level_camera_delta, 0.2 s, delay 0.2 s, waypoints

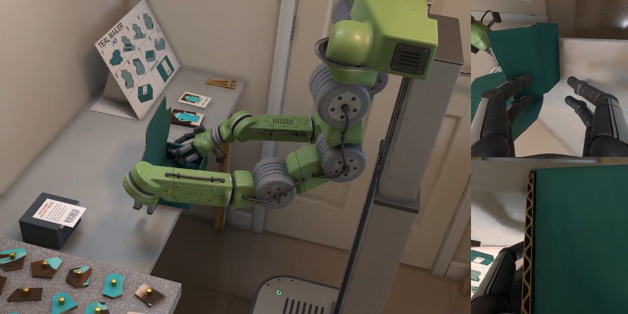R -106 1103 1450, -80 58 17, -20 0 -98, 4, tips 18 -12 147, 18 8 146, -18 9 146, -18 -11 146. L -152 1045 1196, -1 71 70, -26 67 -69, 55, tips 18 36 147, 18 -36 147, -18 -37 147, -18 36 147. Base. Camera 1135, 5 61 79, 100 -7 0

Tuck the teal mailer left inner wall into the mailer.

R503515502501500503496t501527484i500467477m500465476r500537476 L501501509498497496501t500500500i500500500m500500499r500499500 B500500500
